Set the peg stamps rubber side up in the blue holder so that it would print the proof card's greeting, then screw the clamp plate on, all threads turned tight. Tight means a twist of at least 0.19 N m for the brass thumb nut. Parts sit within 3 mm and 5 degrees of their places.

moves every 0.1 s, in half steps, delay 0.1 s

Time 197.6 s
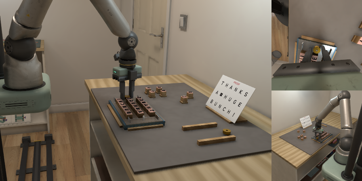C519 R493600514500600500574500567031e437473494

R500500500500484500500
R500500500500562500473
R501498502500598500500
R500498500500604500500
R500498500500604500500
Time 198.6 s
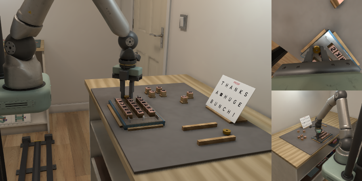C519 R493600514500600500593500464024e437470504

R500498500500404500507
R500500500500396500500
R500500500500396500500e500512456
R500500500500396500500
R499500498500396500500
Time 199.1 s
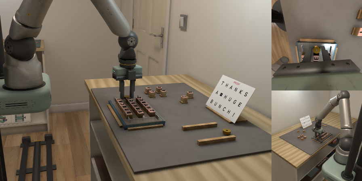C519 R493599514500600500586500551031e437472496

R500500500500410500495
R500502500500480500500
R500500500500554500474
R500500500500586500500
R500500500500592500500
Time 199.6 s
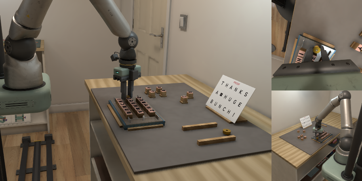C519 R493600514500600500574500567025e437473492

R500500500500592500500
R500500500500592500500
R500498500500592500500
R500498500500586500500
R501498502500552500500
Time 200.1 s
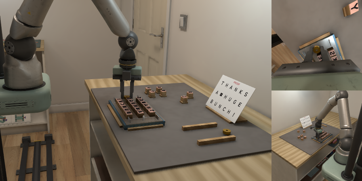C519 R493600514500600500599500486024e437471501

R501498502500518500500
hold
hold
R500498500500460500510
R500498500500422500506
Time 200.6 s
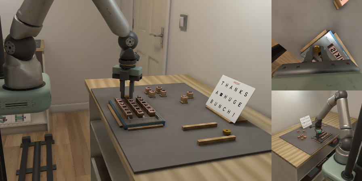C519 R493600514500600500597500474024e437470503

R500500500500408500500
R500502500500408500500
R500500500500408500500
R500500500500408500500
R500500500500408500500
